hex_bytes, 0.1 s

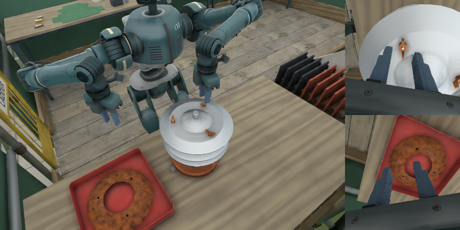R -248 513 465, 0 100 -1, 92 0 -39, 33. L 89 525 576, -1 100 -1, 36 0 -93, 32. Base. Camera 829, -5 73 68, 100 7 0

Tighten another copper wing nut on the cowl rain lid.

8008008008027FF7C6B337FF807808800800800B54800800800
